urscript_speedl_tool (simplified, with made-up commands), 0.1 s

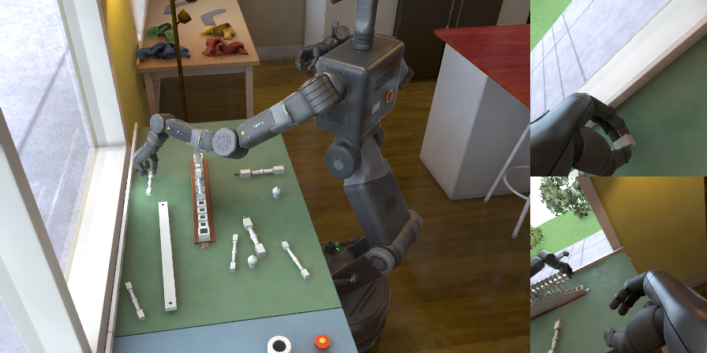R 167 817 1892, -32 50 -81, -93 0 37, 24, tips 15 27 124, 24 66 125, 6 66 125, -10 40 66, -22 39 59. L -438 1054 1458, 15 99 -5, 98 -14 14, 10, tips 15 -34 124, 24 -59 125, 6 -59 125, -10 -40 60, -21 -40 54. Base. Camera 1893, 0 59 80, 100 0 0

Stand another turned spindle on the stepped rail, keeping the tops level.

right: speedl(in_tool([-0.002, -0.001, -0.002, 0.00, 0.00, 0.00]), a=5)
right: rq_move(190)
right: set_thumb([0.000, 0.000, 0.000])
right: set_index([0.000, 0.000, 0.000])
right: set_middle([0.000, 0.000, 0.000])
right: set_ring([0.000, 0.000, 0.000])
right: set_little([0.000, 0.000, 0.000])
left: speedl(in_tool([-0.113, 0.099, -0.152, 0.01, 0.55, 0.04]), a=5)
left: rq_move(255)
left: set_thumb([0.000, 0.000, 0.000])
left: set_index([0.000, 0.000, 0.000])
left: set_middle([0.000, 0.000, 0.000])
left: set_ring([0.000, 0.000, 0.000])
left: set_little([-0.002, -0.007, -0.011])
set_base([0.000, 0.000, 0.00])
